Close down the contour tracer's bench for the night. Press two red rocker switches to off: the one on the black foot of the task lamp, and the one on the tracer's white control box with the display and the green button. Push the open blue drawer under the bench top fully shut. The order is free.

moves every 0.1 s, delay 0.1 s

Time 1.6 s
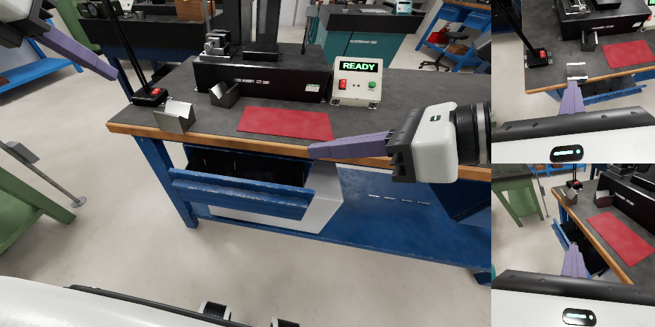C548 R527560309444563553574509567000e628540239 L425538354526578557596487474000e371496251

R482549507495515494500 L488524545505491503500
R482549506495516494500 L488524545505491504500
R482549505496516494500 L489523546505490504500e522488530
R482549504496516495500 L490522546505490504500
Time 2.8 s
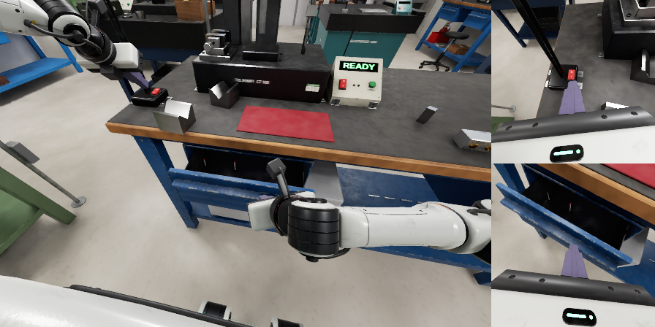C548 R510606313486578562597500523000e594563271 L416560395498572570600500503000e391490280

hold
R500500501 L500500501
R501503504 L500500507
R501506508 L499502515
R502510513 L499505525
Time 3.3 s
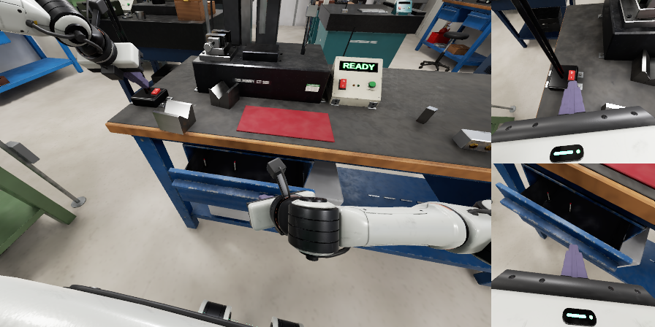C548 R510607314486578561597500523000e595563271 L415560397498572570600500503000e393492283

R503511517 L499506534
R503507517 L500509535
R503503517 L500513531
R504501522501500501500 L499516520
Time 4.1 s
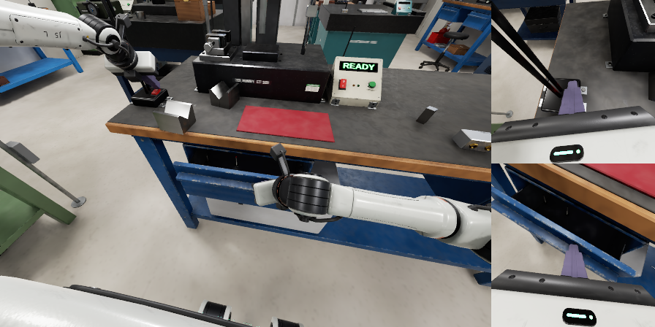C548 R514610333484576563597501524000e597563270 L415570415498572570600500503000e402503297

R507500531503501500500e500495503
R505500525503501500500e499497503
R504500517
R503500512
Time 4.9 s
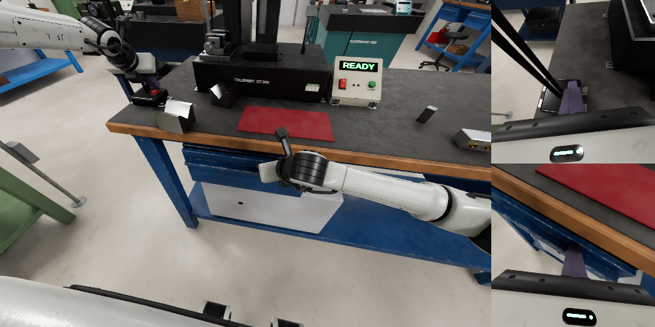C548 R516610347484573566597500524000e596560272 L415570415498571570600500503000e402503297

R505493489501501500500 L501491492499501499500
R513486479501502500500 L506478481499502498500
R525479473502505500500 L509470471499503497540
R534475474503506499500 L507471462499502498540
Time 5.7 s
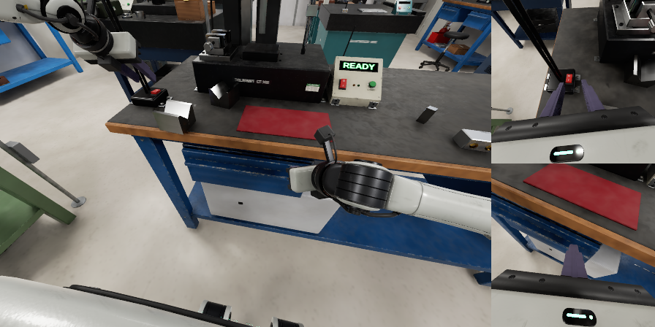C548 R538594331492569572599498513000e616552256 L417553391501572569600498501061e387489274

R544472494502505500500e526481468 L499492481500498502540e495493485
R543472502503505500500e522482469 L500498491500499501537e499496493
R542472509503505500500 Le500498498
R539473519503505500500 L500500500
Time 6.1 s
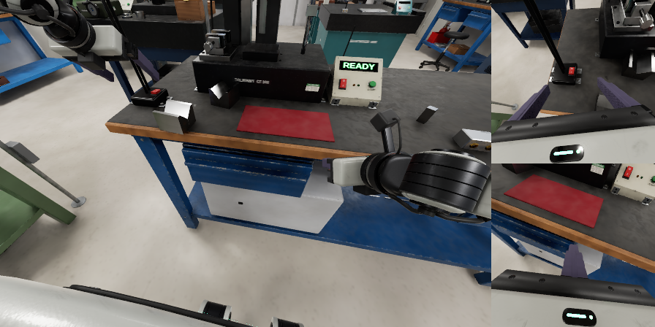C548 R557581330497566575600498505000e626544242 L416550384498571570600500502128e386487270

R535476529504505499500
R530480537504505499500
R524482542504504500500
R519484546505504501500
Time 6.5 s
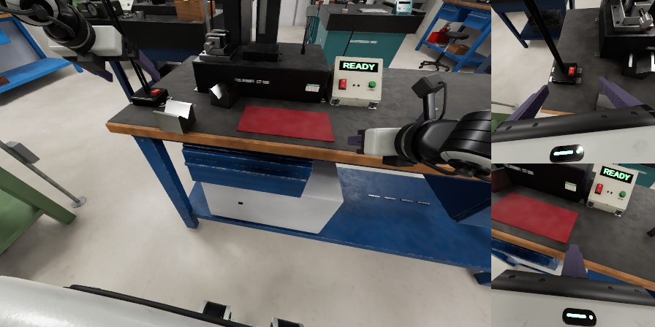C548 R572571343503562578600497498000e626542243 L416550384498571570600500502128e386487270

R516486548505504500500e489498522
R514488549505504500500
R513488549506504500500
R512490550506505500500
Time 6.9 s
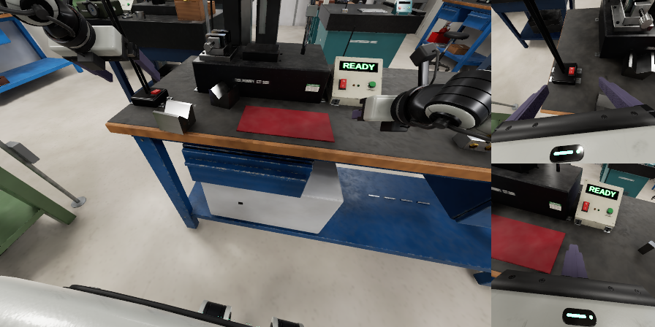C548 R579565364507557582600499492000e620542253 L416550384498571570600500502128e386487270

R511490550506504500500
R510491549506504500500
R510491545506504500500e479496524
R507493534505503500500e483496518
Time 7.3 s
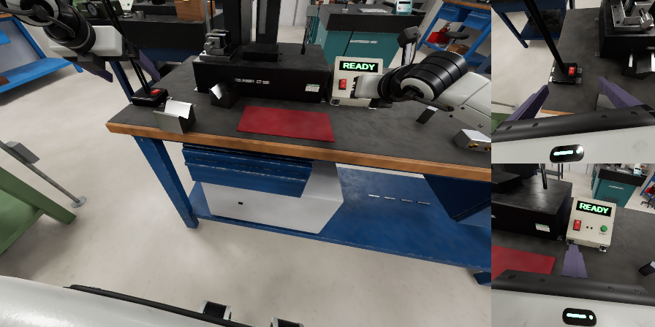C548 R585561386513550585599500486000e611541265 L416550384498571570600500502128e386487270

R504496521
R501498510
hold
hold
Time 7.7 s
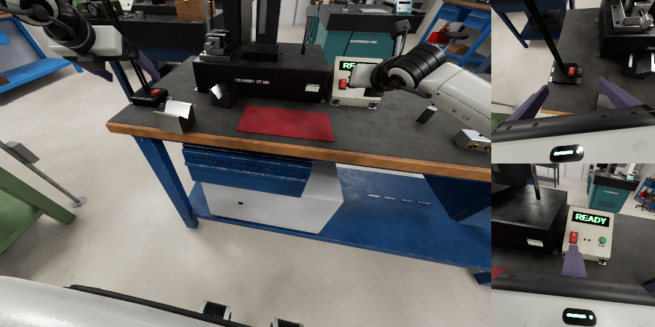C548 R587559394514548587599500484000e608541268 L416550384498571570600500502128e386487270

hold
R500501500
hold
R500501500
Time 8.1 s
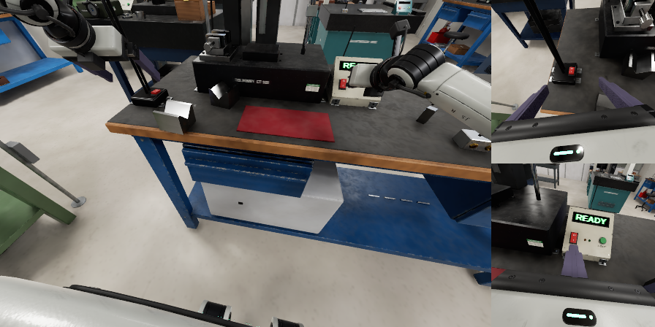C548 R587559394514547587599500484000e608541268 L416550384498571570600500502128e386487270

hold
hold
hold
R501499507
R502498515
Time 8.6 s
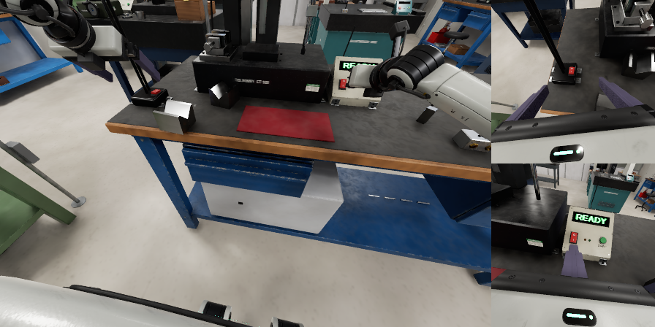C548 R587560394514547587599500484000e607541269 L416550384498571570600500502128e386487270

R503496524501500500500
R505496532
R505499534
R504502531
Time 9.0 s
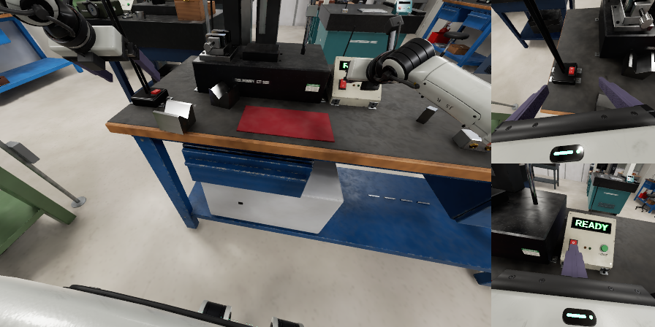C548 R589558406514547587599500484000e596538277 L416550384498571570600500502128e386487270

R504508524
R503512517
R503511511
R502508506
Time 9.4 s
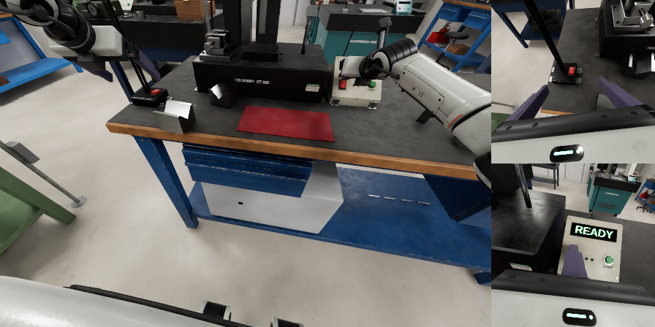C548 R590562416514547587599500484000e585538283 L416550384498571570600500502128e386487270

R501505503
hold
hold
R500501498499500500500
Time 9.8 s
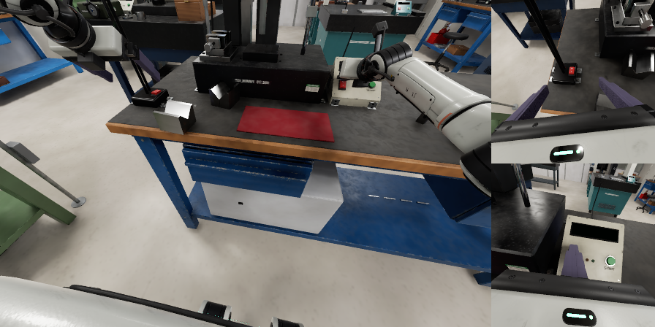C548 R590562417514547587599500484000e585538283 L416550384498571570600500502128e386487271

R499495491
R497484479498500501500
R495475468498499501540
R494473462499499501540
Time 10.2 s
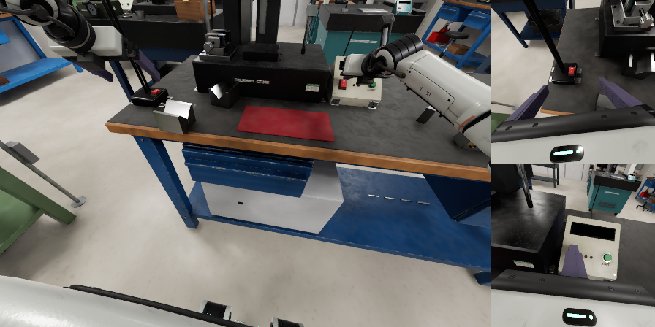C548 R589556408514548586599501484000e596537277 L416550384498571570600500502128e386487270

R494475460499500500540
R494475460500500500540
R494476463501500500540
R496482473501500499540
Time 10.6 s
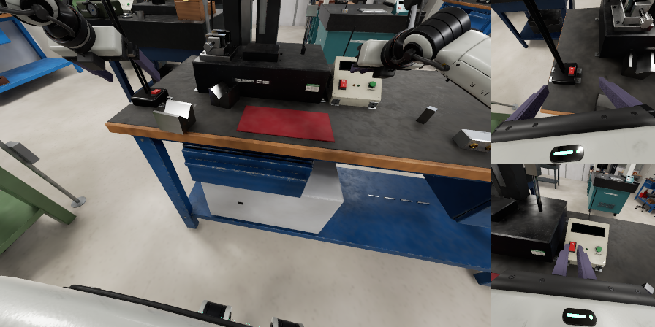C548 R586545391514547587599501484040e609535268 L416550384498572570600500502128e386487270

R497489483500500499540
R498495492500501500540
R500498498500500501540
R500500500500500500529
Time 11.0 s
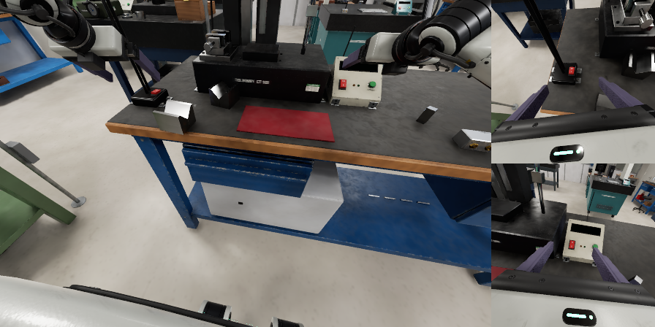C548 R585542386514547587599500484119e611534265 L416550384498572570600500502128e386487270

hold
hold
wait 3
R500499500
hold
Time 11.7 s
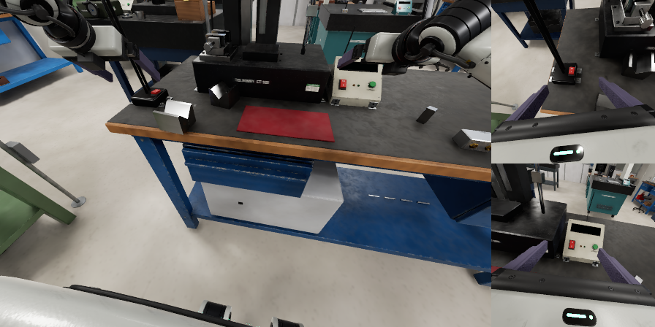C548 R585542386515547587599500483128e611534265 L416550384498571570600500502128e386487270

hold
hold
hold
hold
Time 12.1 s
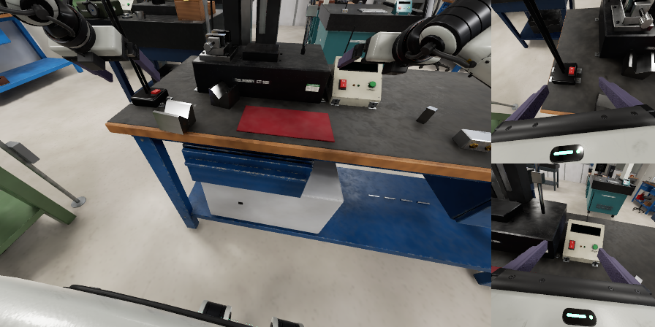C548 R585542386515547587599500483128e611534265 L416550384498571570600500502128e386487270

hold
hold
hold
hold
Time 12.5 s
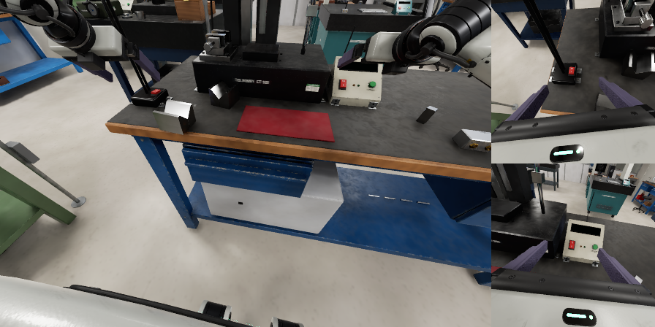C548 R585542386515547587599500483128e611534265 L416550384498571570600500502128e386487270

done
